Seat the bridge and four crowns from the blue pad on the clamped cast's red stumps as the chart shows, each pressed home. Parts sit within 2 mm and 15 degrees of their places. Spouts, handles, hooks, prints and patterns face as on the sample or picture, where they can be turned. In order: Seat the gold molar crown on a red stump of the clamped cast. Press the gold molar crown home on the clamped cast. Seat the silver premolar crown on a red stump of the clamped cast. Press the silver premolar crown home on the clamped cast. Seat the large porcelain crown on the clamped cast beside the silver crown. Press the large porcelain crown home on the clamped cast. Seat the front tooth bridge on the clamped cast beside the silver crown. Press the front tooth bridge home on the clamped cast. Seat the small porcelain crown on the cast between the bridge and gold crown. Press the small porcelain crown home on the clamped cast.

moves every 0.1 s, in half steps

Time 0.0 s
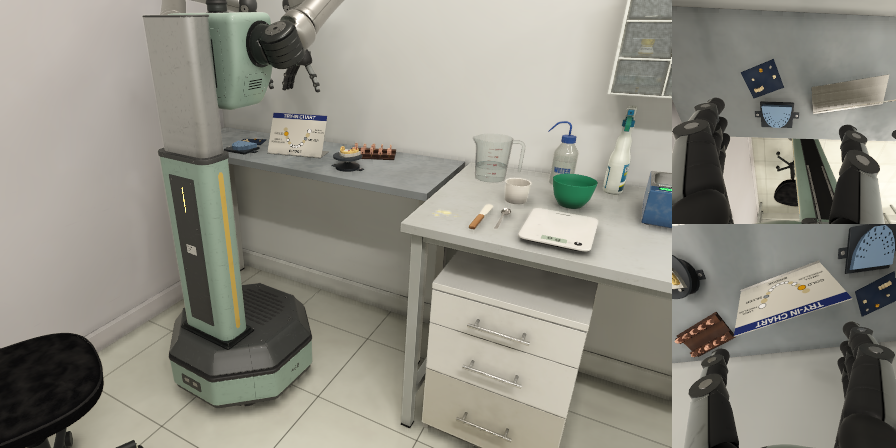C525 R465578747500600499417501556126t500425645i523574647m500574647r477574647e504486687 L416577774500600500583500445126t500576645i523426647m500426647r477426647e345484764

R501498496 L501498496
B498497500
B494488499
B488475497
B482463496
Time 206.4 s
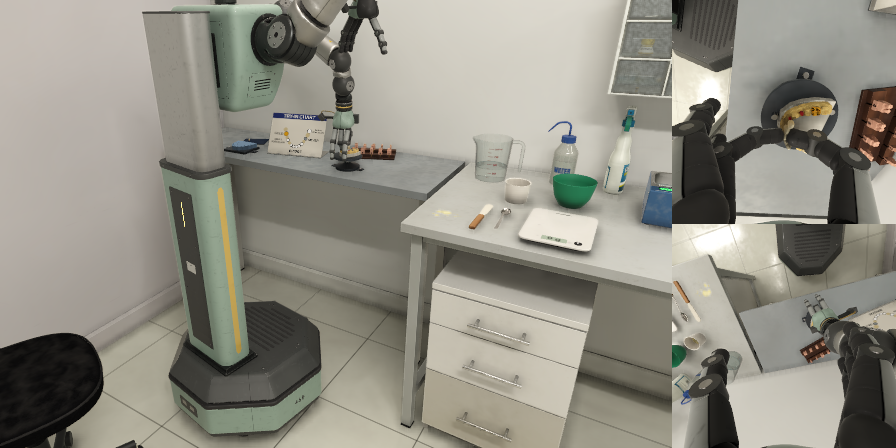C525 R520534644500600499425501566126t500425645i523574647m500574647r477574647e527460570 L507622679502600508533491594001t500512629i523423645m500493630r477422645e453510709

hold
hold
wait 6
L496500499
L496502499
hold
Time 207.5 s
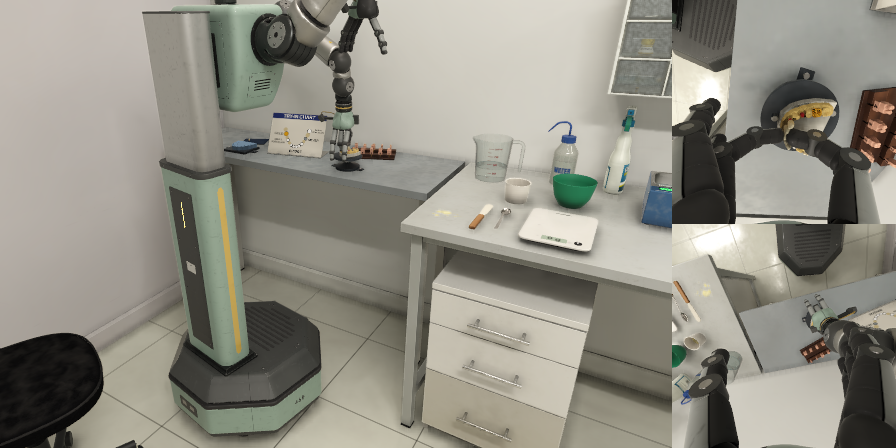C525 R520534644500600499425501566126t500425645i523574647m500574647r477574647e527460570 L507623679502600508533491594001t500512629i523423645m500493630r477422645e453511709

L498502499
L498502499
L496502500
L496502500
L496502499m500509496
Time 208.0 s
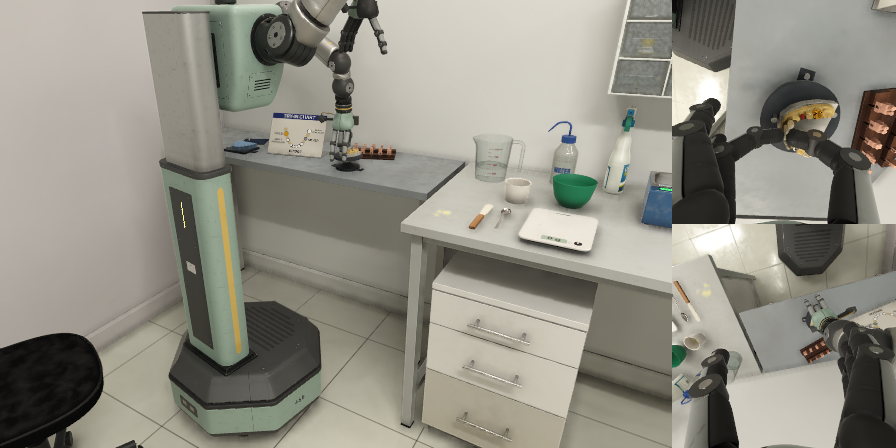C525 R520534644500600499425501566126t500425645i523574647m500574647r477574647e527460570 L507624679503600508533491594001t500512629i523423645m500493630r477422645e454511709

hold
L496500499
hold
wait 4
Lt500496497m500505498
Lt500499500m500501500
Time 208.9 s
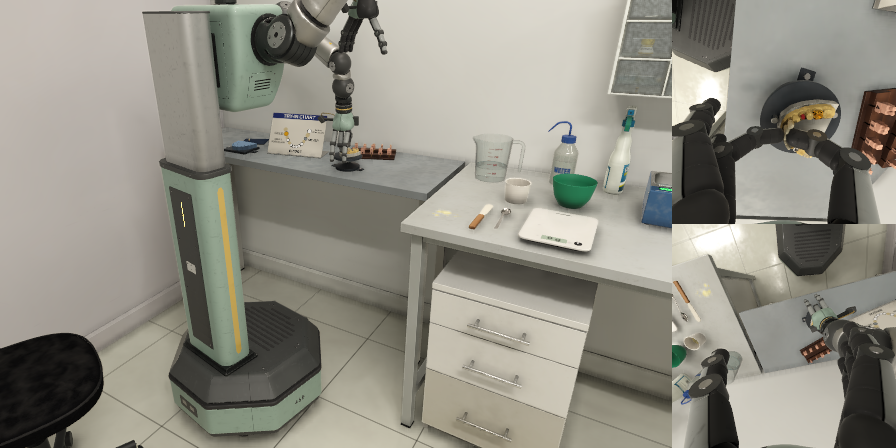C525 R520534644500600499425501566126t500425645i523574647m500574647r477574647e527460570 L507624679502600508533491594001t500512629i523423645m500493631r477422645e454511709

Lt500501500m500499500
Lt500501500
Lt500501500m500498500
Lt500502500i500498499m500498500r500498499
Lt500505500i500495498m500494500r500495498
Lt500507500i500486493m500493500r500486492
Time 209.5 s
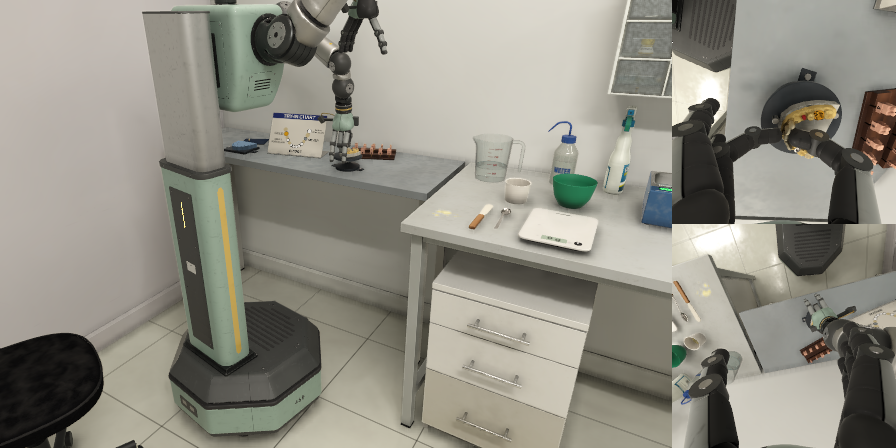C525 R520534644500600499425501566126t500425645i523574647m500574647r477574647e527460570 L506624679502600508534491594007t500515629i523421644m500490631r477421644e454511709

Lt500504500i500483491r500483490
Lt500501500i500487491m500497500r500484490
Li500489492r500488492
Lt500499500i500496496r500493494
Li500492493
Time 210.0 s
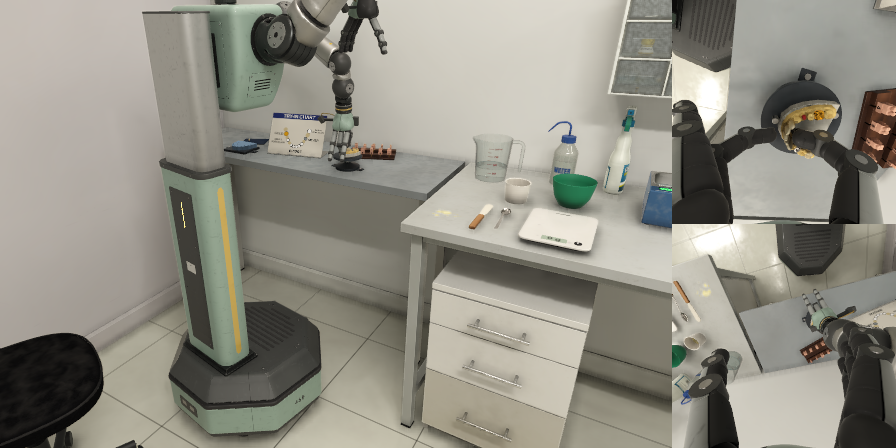C525 R520534644500600499425501566126t500425645i523574647m500574647r477574647e527460570 L506624679502600508533491594016t500518629i523403634m500484631r477400632e454511709

Li500495496r500497497
hold
Lr500496496
hold
Li500499499r500496496
Lr500496496
hold
Li500498498
Lr500496496
hold
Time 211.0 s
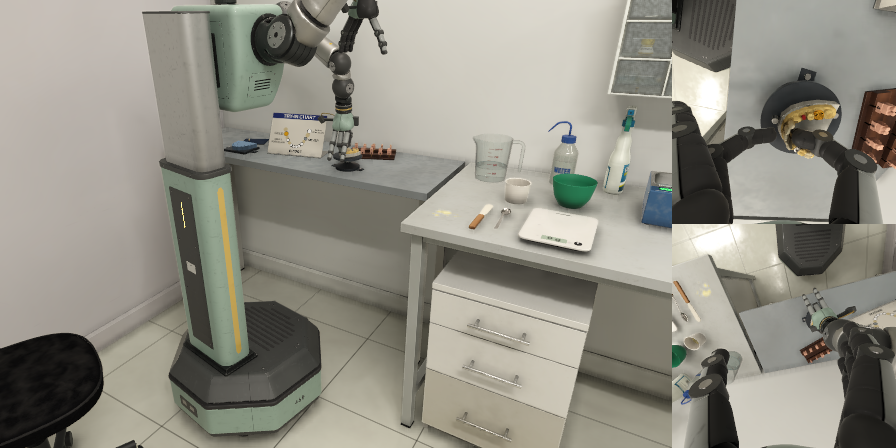C525 R520534644500600499425501566126t500425645i523574647m500574647r477574647e527460570 L506624679502600508533491594015t500518629i523399631m500484631r477402633e454511709

L498494499
L498490499
L497484501r500496496
L497480501499500497500
L497480497491500501500
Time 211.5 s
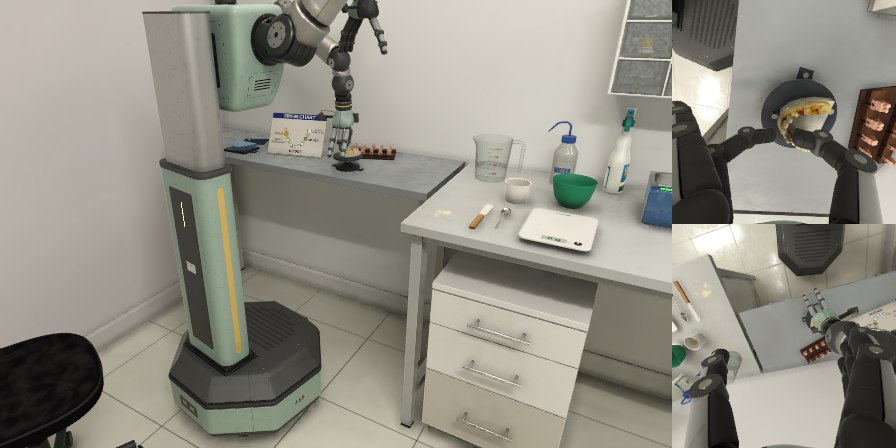C525 R521534644500600499425501566126t500425645i523574647m500574647r477574647e527460570 L506621679503600507533492594015t500518629i523399631m500484631r477402633e453510710

L495486491478500506500r500494494
L494492489477500508500
L494496489487500506500
L494500487r500496496
L496504490
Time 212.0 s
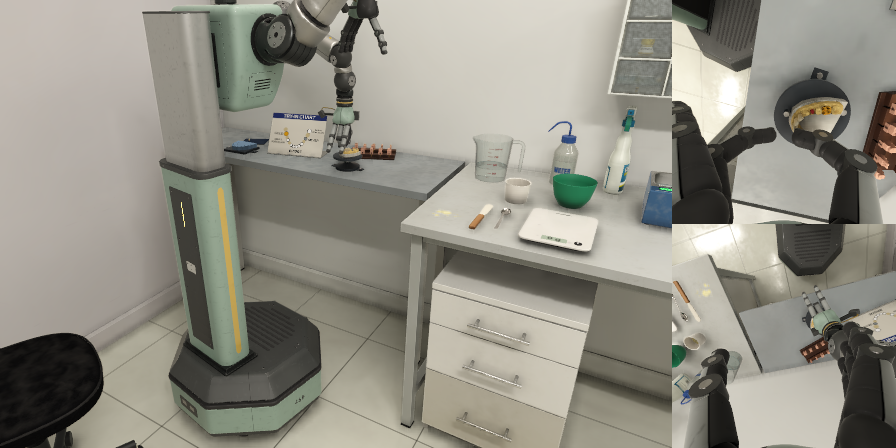C525 R521534644500600499425501566126t500425645i523574647m500574647r477574647e527460570 L506620676498600495534505594015t500518629i523399631m500484631r477401632e451511713

L496506494
L496508500
L496508500
L496506500r500496496
L496508500
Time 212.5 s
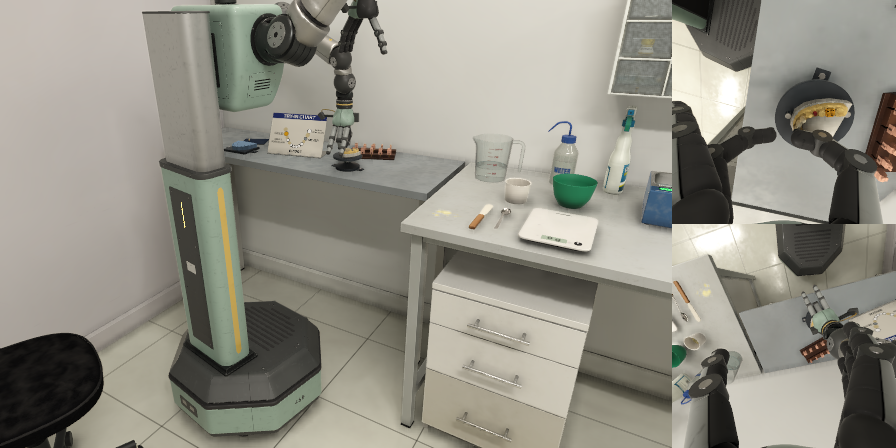C525 R520534644501600499425501566126t500425645i523574647m500574647r477574647e527460570 L506621676498600495534505594014t500516628i523399631m500484631r477402633e451512713

L496510499
L496512499
L494514498t500502504r500496496
hold
Lt500503506
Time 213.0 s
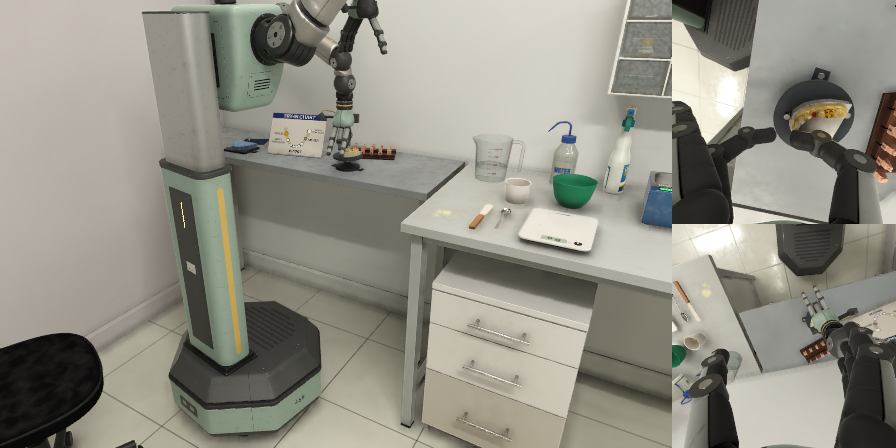C525 R520534644501600499425501566126t500425645i523574647m500574647r477574647e527460570 L506622676499600496533504594013t500515626i523399631m500484631r477402633e451513713

Lt500504506
Lr500496496
Lt500505507
Lt500506507
hold
L495506496t500504504i500498498r500495496
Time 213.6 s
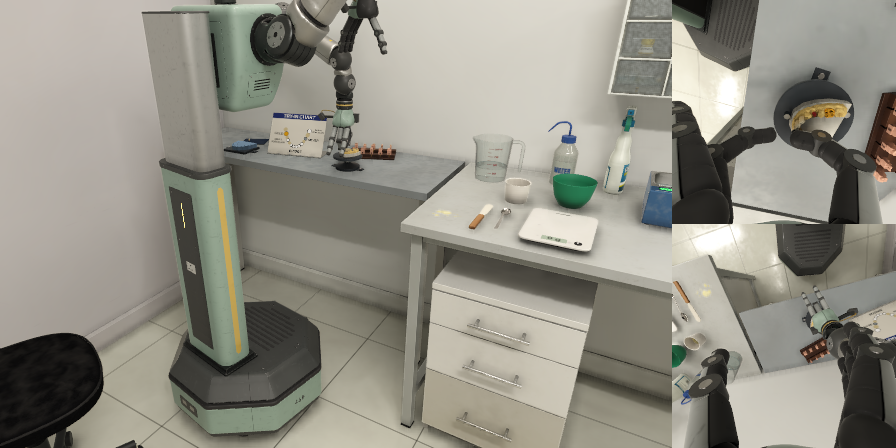C525 R520534644501600499425501566126t500425645i523574647m500574647r477574647e527460570 L506622676499600496533504594013t500516627i523399631m500484631r477402633e451512713

L494494498t500501501i500499499m500504498r500496496
L494482498t500498499i500502501m500508496r500499499
L496474499t500493497i500505504m500512494r500503503
L489472511i500506505r500505504
L472474532t500501502i500496496m500495503r500496497e474476526
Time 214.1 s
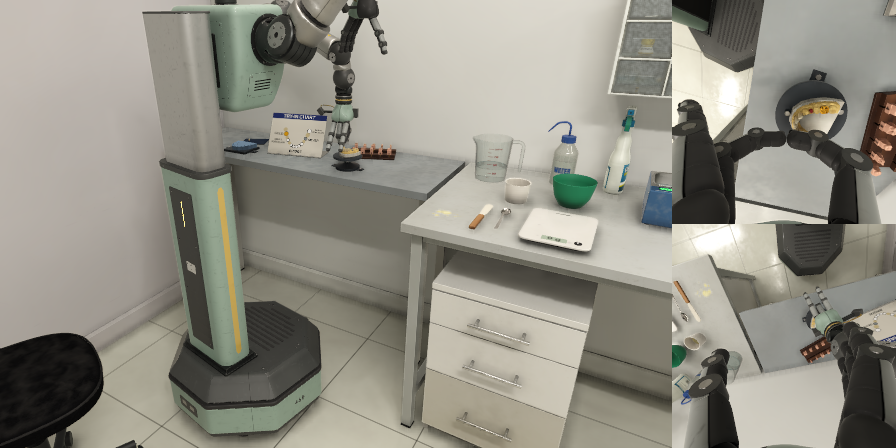C525 R521534644500600499425501566126t500425645i523574647m500574647r477574647e527460570 L504617677498600496534505594000t500512626i523407637m500495625r477405636e450510714

L457472554i500494495e456470545
L443470572r500494495e441468556
L438468581498494499500r500496496e430470560
L434468583500484500500
L436468584500466500500i500496497
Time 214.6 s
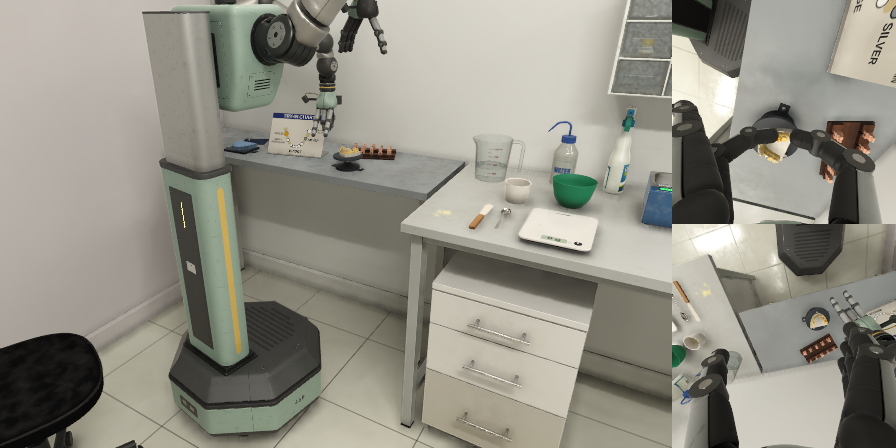C525 R520534644500600499425501566126t500425645i523574647m500574647r477574647e527460570 L489609698499600495525505597011t500515629i523403634m500487630r477401632e433501729

L436468584499446502500r500496496
L439470583499434502500i500496496r500496496
L438472585500430500500i500497497e413490539
L440474586500430500500e411490533
L439474588502428501500
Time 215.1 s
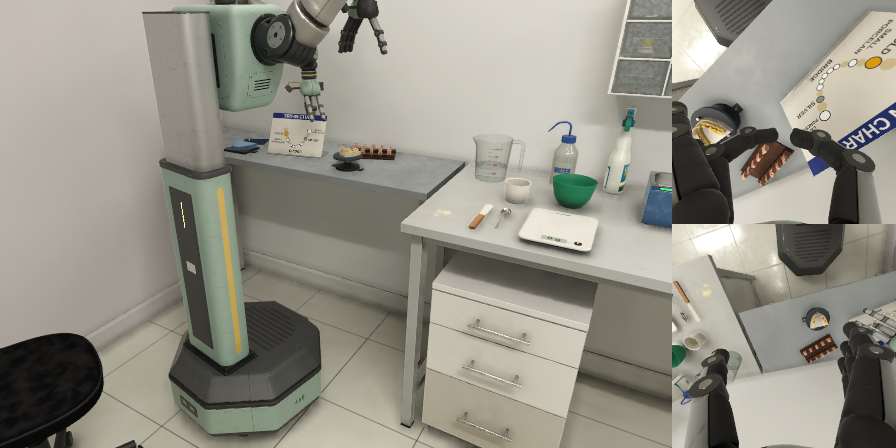C525 R520534644500600499425501566126t500425645i523574647m500574647r477574647e527461569 L473601721503600495463506593011t500516629i523398630m500486630r477401633e408499742

L437478587501428503500
L438480585499430502500r500496496
L438484585500430500500
L435490588502428501500
L434498583502430501500e433510506
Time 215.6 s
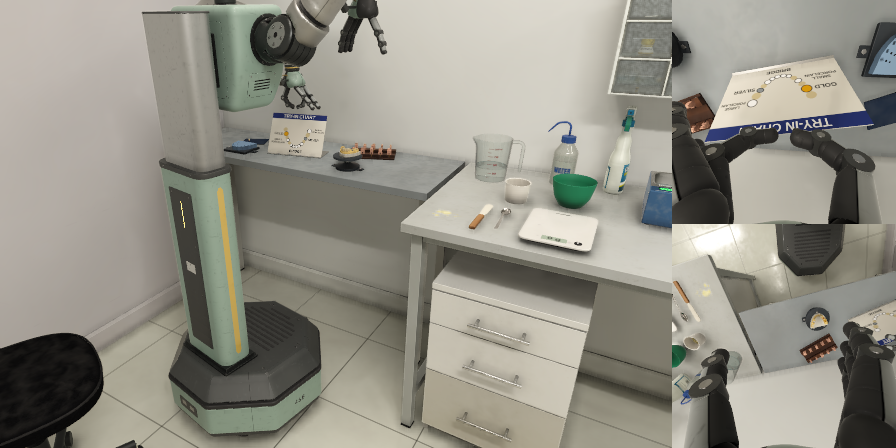C525 R520534644500600499425501566126t500425645i523574647m500574647r477574647e527461569 L456597745505600497414506550011t500516629i523398629m500486630r477402633e384501747

L430506582500430500500r500496496e436512503
L429514579500430500500
L430522573502430501500
L428532568501430503500
L425542563499430502500r500496496
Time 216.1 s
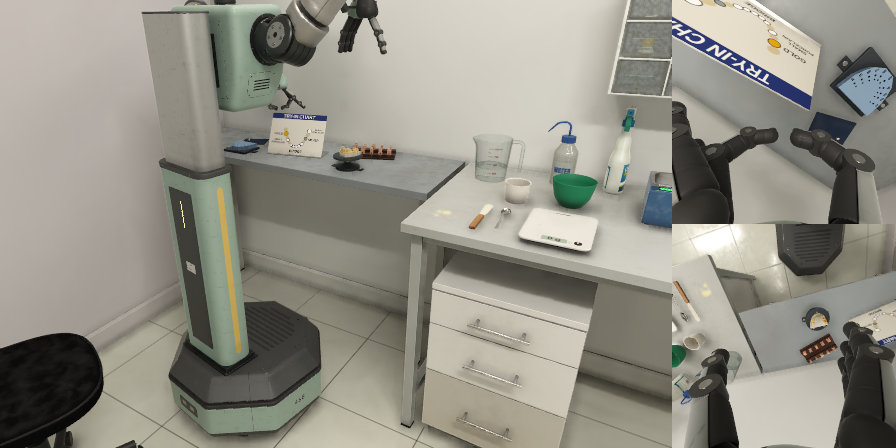C525 R520534644501600499425501566126t500425645i523574647m500574647r477574647e527461569 L437603767505600500401505485011t500516629i523398629m500486630r477402633e367507748

L423550557502430501500e454532497
L423554551502430501500e461528495
L428556546502430501500
L426562544502428501500r500496496
L428562540502430501500
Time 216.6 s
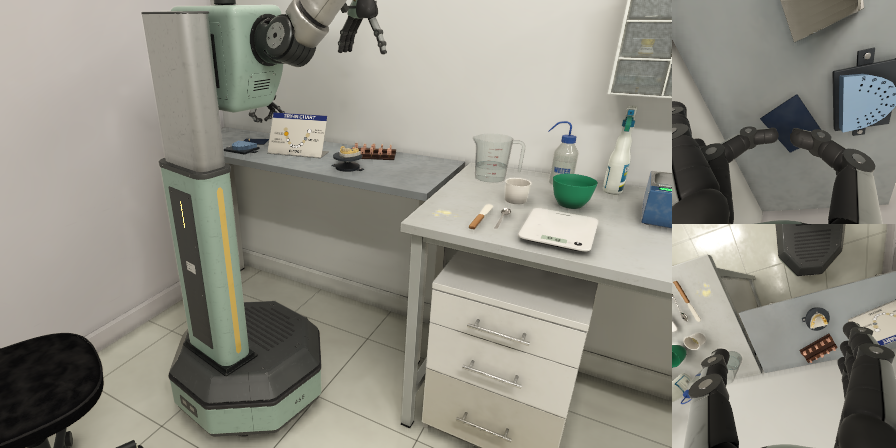C525 R520534644501600499425501566126t500425645i523574647m500574647r477574647e526461569 L417619781504600503432505427011t500516629i523398629m500486630r477402634e356516746

L423566540502428501500
L432562535503434499500
L441554528503442499500r500496496
L452544522500454500500e499516502
L471528514500470500500
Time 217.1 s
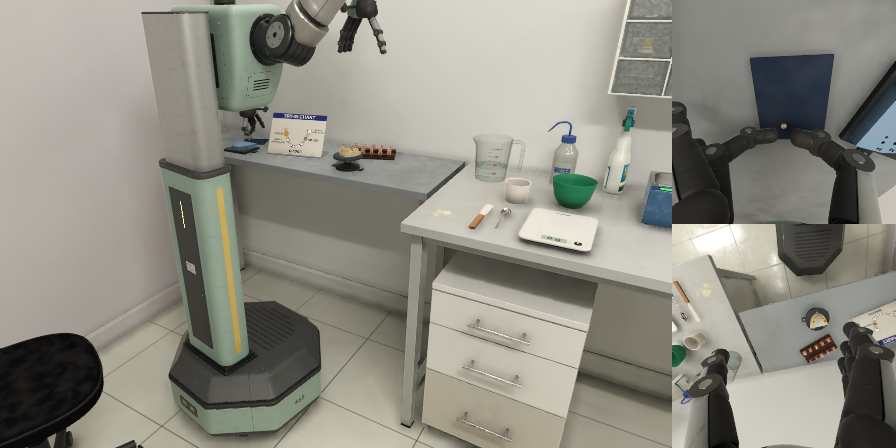C525 R520534644501600499425501566126t500425645i523574647m500574647r477574647e527461569 L401635790502600504478505402011t500516629i523398629m500486630r477403634e351524745

L484516507502482501500
Lr500496497
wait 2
Lr500496496
L499498497
Lr500496497
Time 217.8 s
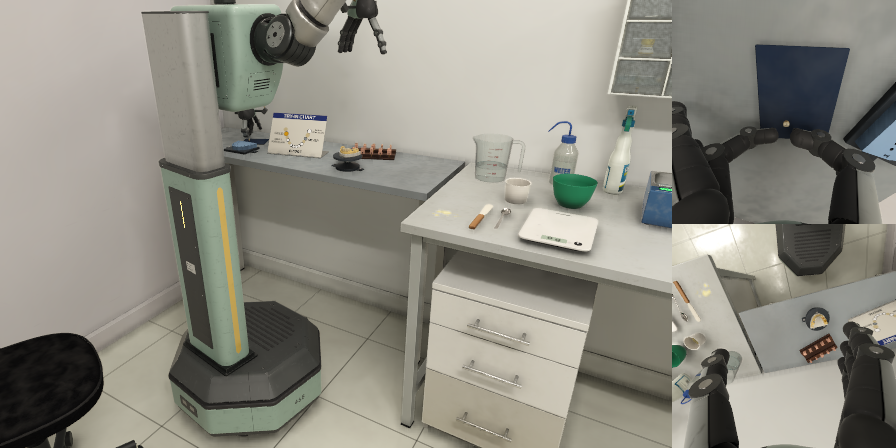C525 R520534644501600499425501566126t500425645i523574647m500574647r477574647e527460570 L400636790501600505484505401011t500516629i523398629m500486630r477401632e351525745

Lr500497498
Lr500496497
Lr500499499
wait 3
L503496497
hold
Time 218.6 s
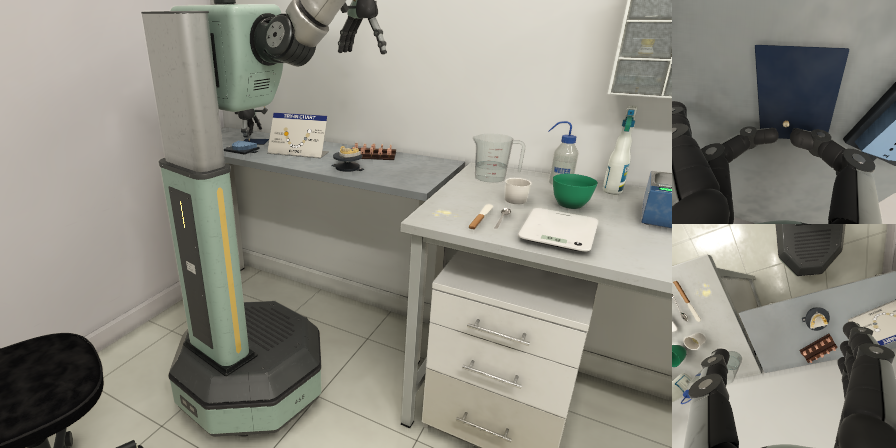C525 R520534644501600499425501566126t500425645i523574647m500574647r477574647e527460570 L400636790501600505484505401011t500516629i523398629m500486630r477398629e351525745

hold
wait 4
L500504496
L500510496
L499512497
L501510498
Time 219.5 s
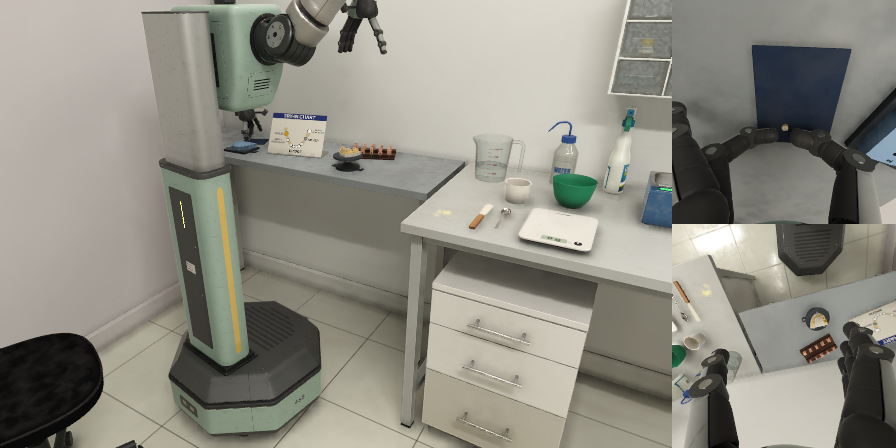C525 R520534644501600499425501566126t500425645i523574647m500574647r477574647e527460570 L400638790501600505484505401011t500516629i523398629m500486630r477398629e351526745

L501508498
L501506498
L501504498
L500502496
L499500497
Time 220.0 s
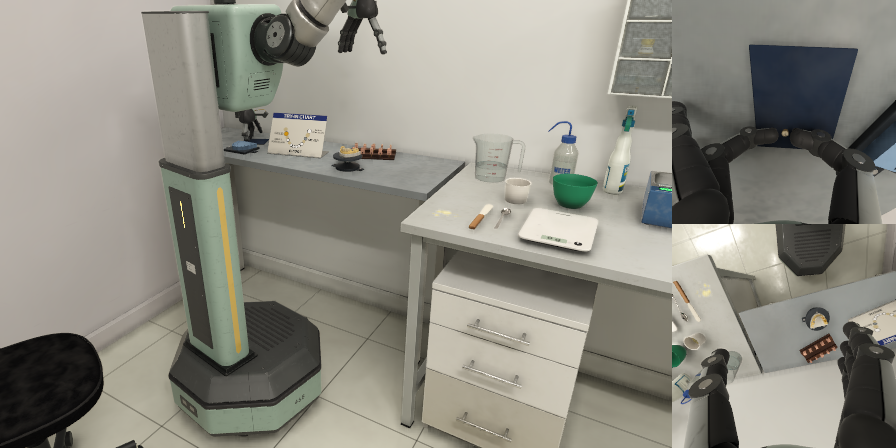C525 R520534644501600499425501566126t500425645i523574647m500574647r477574647e527460570 L400640790501600505484505402011t500516629i523398629m500486630r477398629e352527745

hold
L501498498
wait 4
Lt500496500m500503501
Lt500495500m500504501
Lt500495500m500505500
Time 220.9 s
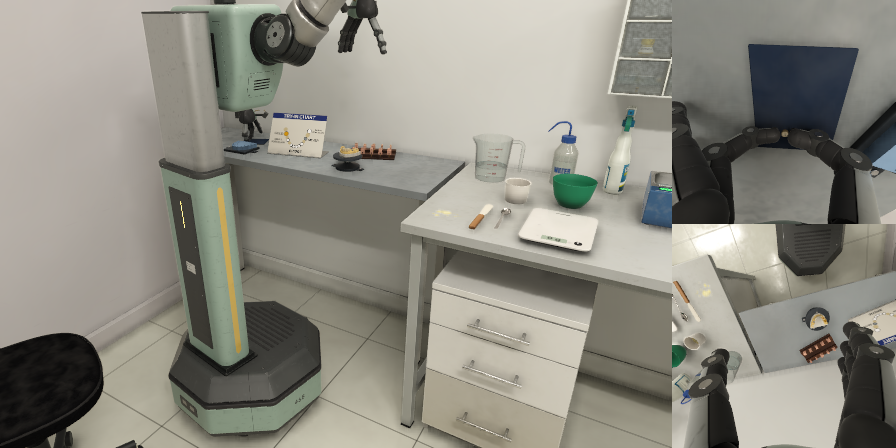C525 R520534644501600499425501566126t500425645i523574647m500574647r477574647e527460570 L400641790501600505484505401006t500513629i523398629m500489631r477398629e352527746

Lt500496500m500505500
Lt500496500m500506500
Lt500500499m500502499
Lt500499498i500502502m500504497r500502502
Lt500498497i500506505m500505496r500505504
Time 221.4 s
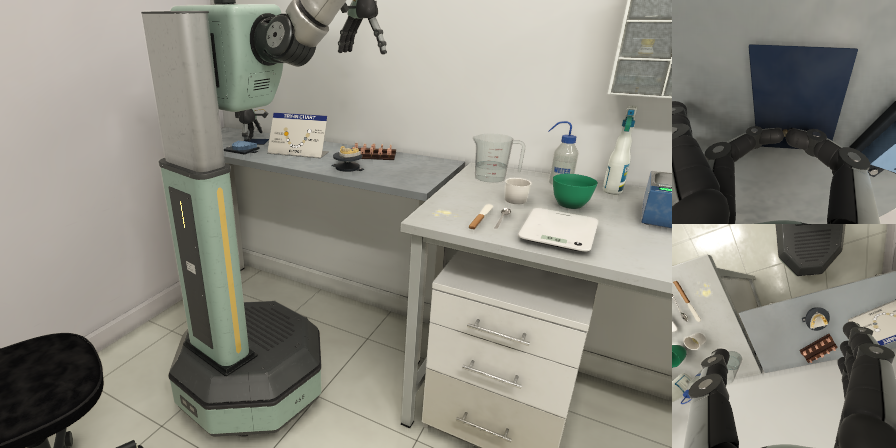C525 R520534644501600499425501566126t500425645i523574647m500574647r477574647e527460570 L400640790501600505484505401002t500511629i523398630m500492631r477398630e352527745

Lt500496498m500506497r500506505
Lt500495498i500506505m500506497r500506505
L499494497t500494497i500506505m500507497r500506505
L499488497i500507505m500508496r500506505
L501482498i500507505r500506504
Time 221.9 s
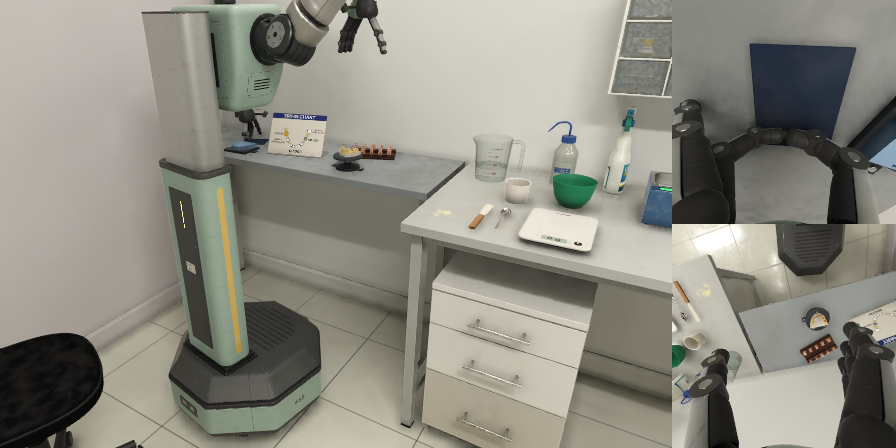C525 R520534644501600499425501566126t500425645i523574647m500574647r477574647e527460570 L400639790501600505484505401001t500511629i523408638m500492631r477407638e352527745

L501476498i500506504
L501474496i500506504r500503502
L499474497r500505503
L499482497
hold
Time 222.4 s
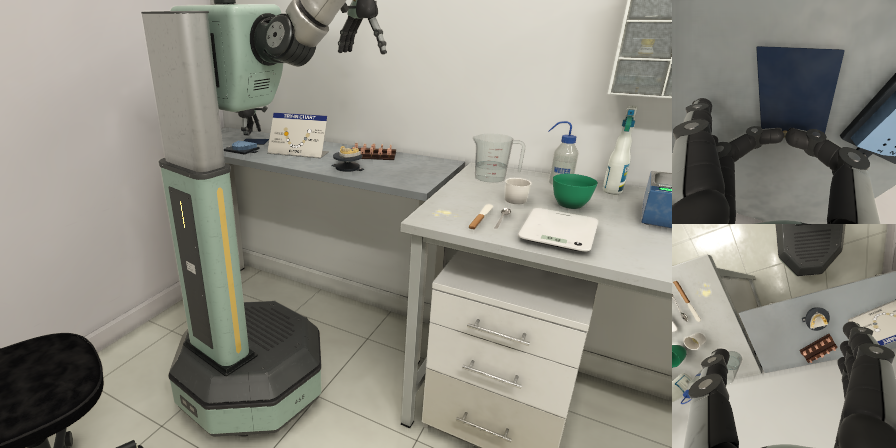C525 R520534644501600499425501566126t500425645i523574647m500574647r477574647e527460570 L400634790501600505484505401001t500511629i523415642m500492631r477414642e350525745

L501496498
Lr500503501
hold
hold
L501508498r500504502
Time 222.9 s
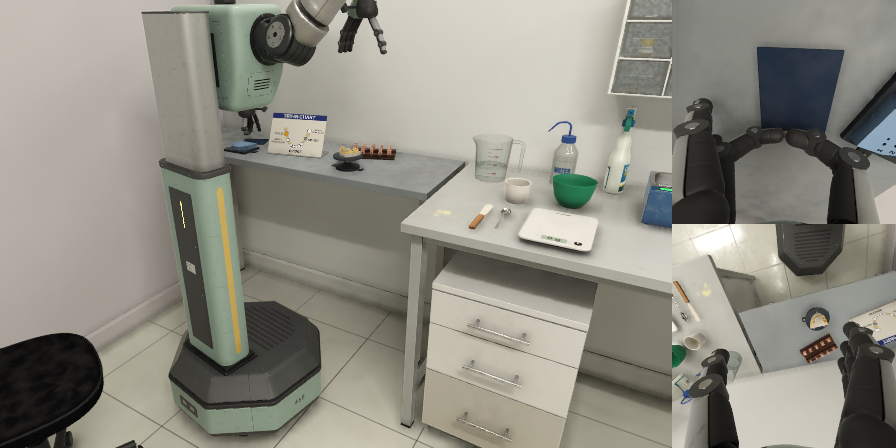C525 R520534644501600499425501566126t500425645i523574647m500574647r477574647e527460570 L400634790501600505484505401001t500511629i523415642m500492631r477418643e350525745

L501518498
L499522497
L499520497
L499516497
L500510496
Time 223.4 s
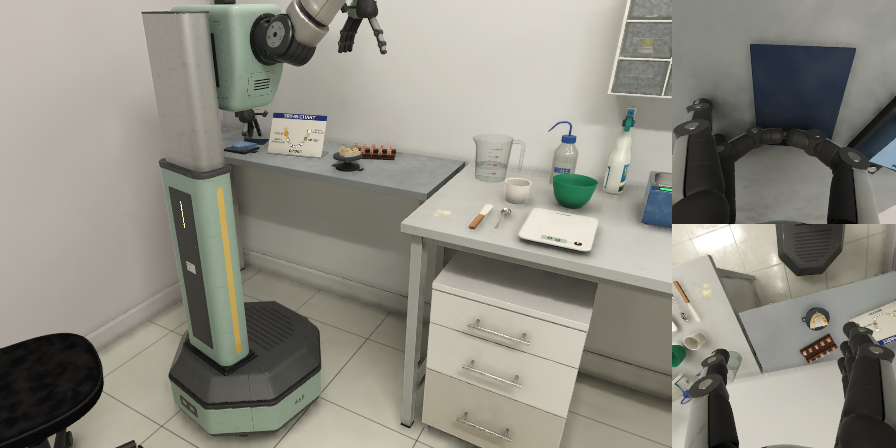C525 R520534644501600499425501566126t500425645i523574647m500574647r477574647e527460570 L400640790501600505484505401001t500511629i523415642m500492631r477421645e352527745

L501504498
L501502498
hold
hold
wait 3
L499498497500500500500
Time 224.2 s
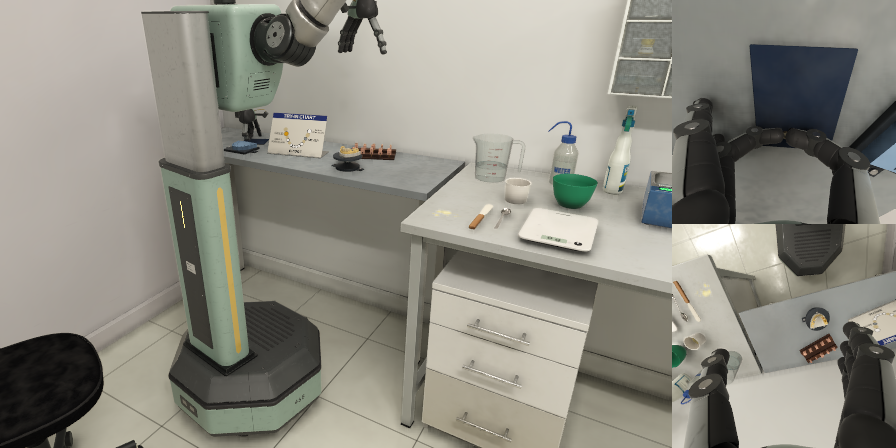C525 R520534644501600499425501566126t500425645i523574647m500574647r477574647e527460570 L400640790501600506484506402001t500511629i523415642m500492631r477420644e352527745

hold
hold
hold
L501498498t500497498m500505498
Lt500499500m500501500r500501500
